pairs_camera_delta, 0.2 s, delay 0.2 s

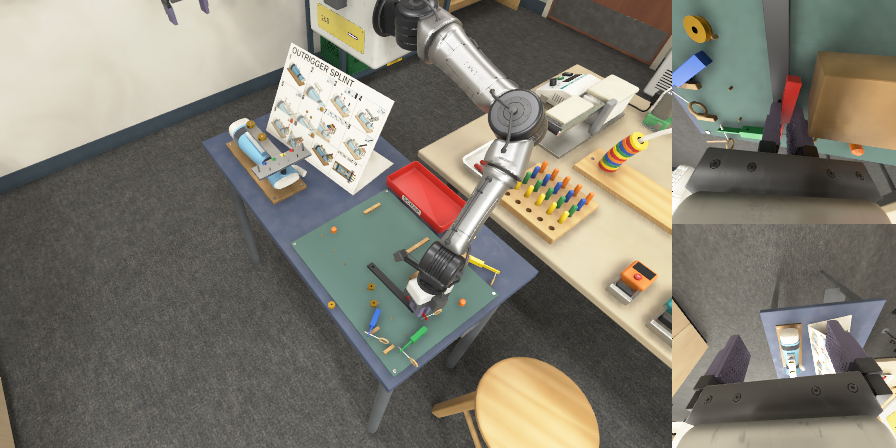R -441 -632 1205, 1 60 80, 77 -52 38, 94. L 203 200 974, -12 68 73, 88 -26 39, 12. Base. Camera 927, -1 -60 -80

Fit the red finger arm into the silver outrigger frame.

R: position x=+42 y=+52 z=-26 rotation rx=+3.0 ry=+8.3 rz=+4.5 grip=-38 | L: position x=-11 y=-46 z=-42 rotation rx=-0.6 ry=+0.1 rz=+2.7 grip=-11 | base forward=+0 left=+0 turn_left=+0.0
